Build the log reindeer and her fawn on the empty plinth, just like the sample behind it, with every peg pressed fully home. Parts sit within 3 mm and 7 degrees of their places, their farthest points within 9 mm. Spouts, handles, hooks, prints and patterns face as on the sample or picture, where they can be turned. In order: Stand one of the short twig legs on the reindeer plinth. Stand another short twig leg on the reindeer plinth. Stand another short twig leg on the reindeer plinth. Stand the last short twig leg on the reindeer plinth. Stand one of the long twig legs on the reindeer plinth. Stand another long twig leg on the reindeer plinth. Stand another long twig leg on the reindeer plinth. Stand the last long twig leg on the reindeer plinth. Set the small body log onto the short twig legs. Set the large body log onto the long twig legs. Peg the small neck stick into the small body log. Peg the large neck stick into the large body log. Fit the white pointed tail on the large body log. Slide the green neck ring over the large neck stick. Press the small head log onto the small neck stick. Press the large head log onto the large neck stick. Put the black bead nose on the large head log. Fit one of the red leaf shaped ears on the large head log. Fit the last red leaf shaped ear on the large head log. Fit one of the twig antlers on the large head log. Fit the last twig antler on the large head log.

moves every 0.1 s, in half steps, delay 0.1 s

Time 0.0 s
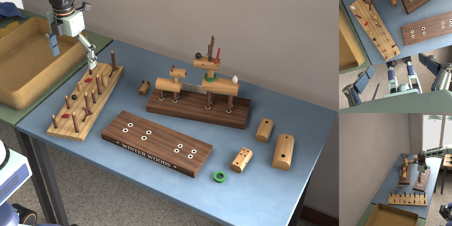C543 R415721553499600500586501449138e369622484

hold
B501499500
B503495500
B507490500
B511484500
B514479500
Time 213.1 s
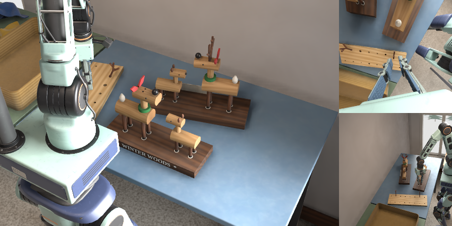C543 R422745554496600501510501401023e428604500

R463570517499536502500
R467572514501536503500
R474568512501532503500
R485558505501526503500
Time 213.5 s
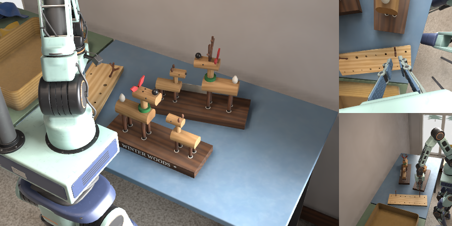C543 R414760558495600501484500401023e424611517

R493540503501518503500
R497518501
R499504502500502500500
hold
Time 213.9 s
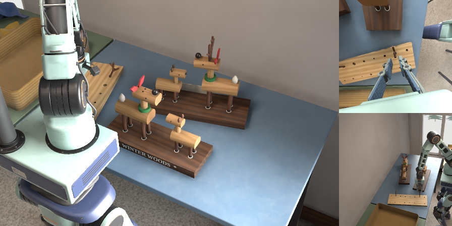C543 R413767558494600501473500404023e423616526

hold
R500516500
R500534500
R500556500
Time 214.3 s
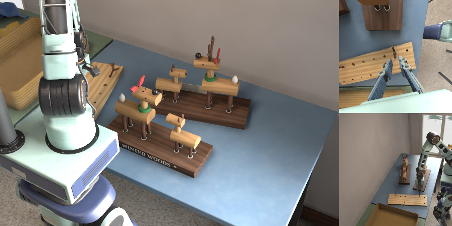C543 R413770558494600501473500404023e422617527

R500568500
R501566498
R501556498
R500540500
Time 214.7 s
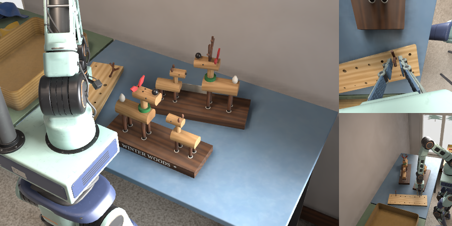C543 R413783558495600501473499404023e422627539

R498528499
R500514500
hold
hold
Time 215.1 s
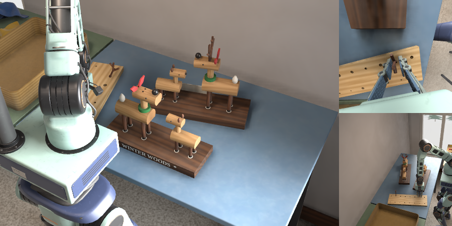C543 R413789558495600501473500404023e422633544

R500498500500500500477
hold
hold
hold
hold
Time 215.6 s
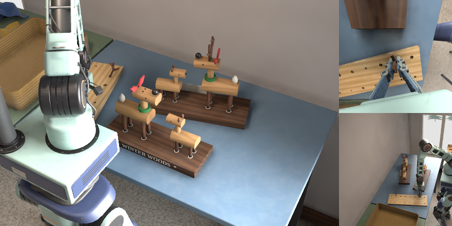C543 R413788558495600501473500404008e422632544

hold
hold
hold
R500476500
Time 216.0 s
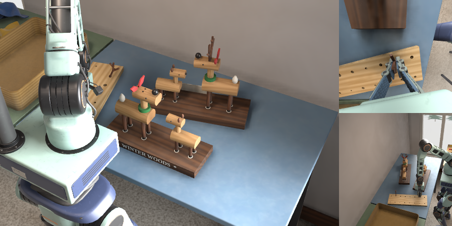C543 R413788558495600501473500404007e422632544

R500448500500498500500
R504424498501484498500
R509408497501470498500
R519404496501464498500e527432413
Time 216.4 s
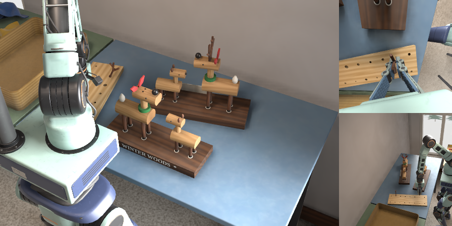C543 R414776558495600502481501402007e422624536

R529404492501464498500e535438408
R536406488501462498500
R543408485499462497500
R551414483498462499500
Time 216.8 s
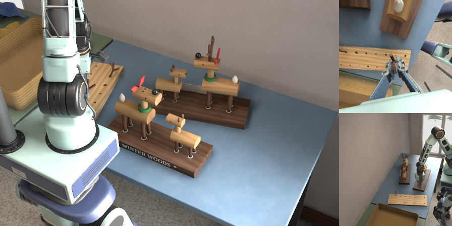C543 R420755556496600502509503400007e428610515

R557418482498462499500
R563422479498462499500
R567428477499462497500
R573434475499462497500
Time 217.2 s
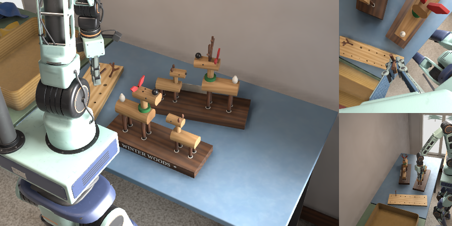C543 R433737552496600501537503407007e431602495

R577438476499464497500
R581444474498464499500
R585452471498462499500
R590462470499462497500
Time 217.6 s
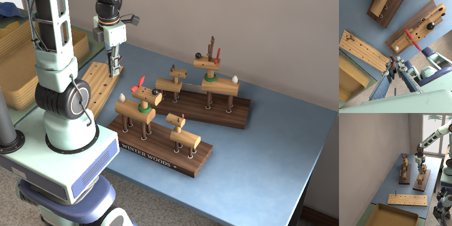C543 R449724546496600501561503421007e428600482

R593474470499464497500
R588498471499464497500
R576522475499468497500
R549538484499472497500
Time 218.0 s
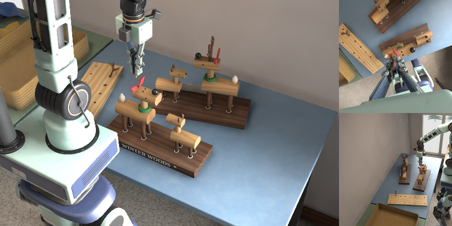C543 R468721540496600501580503440007e430600480

R524544492499478497500
R508528498
R501512498500496500500
hold
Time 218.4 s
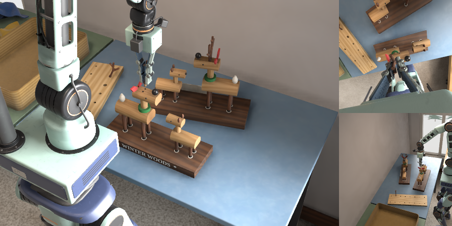C543 R473728539498600500587502450007e435601486

hold
R499504502
R499510502
R500514500
